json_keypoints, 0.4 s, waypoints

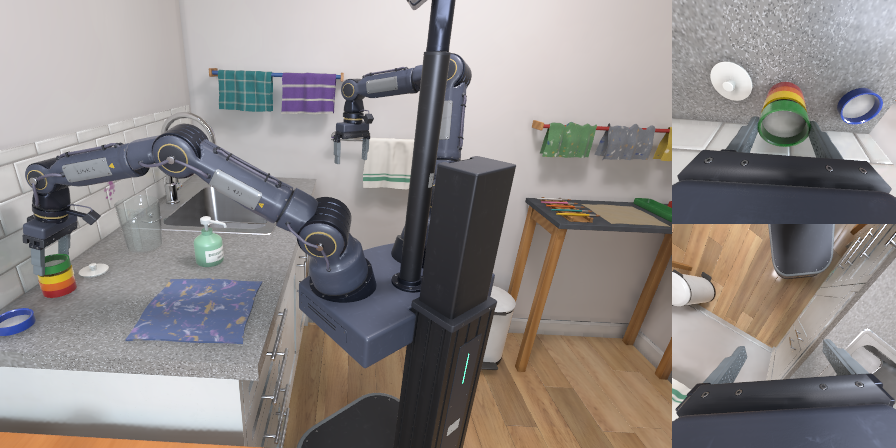R 428 -169 1155, 0 0 -100, 0 100 0, 110. L 477 709 993, 16 20 -97, -78 63 0, 70. Base. Camera -564 657 1451, 73 -56 -39, -60 -80 3
{"right": {"points": [428.6, -168.9, 1274.6, 428.3, -234.1, 1154.8, 428.4, -104.1, 1154.5]}, "left": {"points": [458.3, 685.8, 1109.2, 442.6, 737.5, 993.0, 512.2, 681.1, 993.1]}, "base": [0.0, 0.0, 0.000]}

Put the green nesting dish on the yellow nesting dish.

{"right": {"points": [428.5, -169.0, 1274.6, 428.4, -234.2, 1154.7, 428.4, -104.2, 1154.5]}, "left": {"points": [458.2, 685.8, 1102.9, 444.0, 736.5, 986.8, 511.0, 682.2, 986.9]}, "base": [0.0, 0.1, -0.001]}
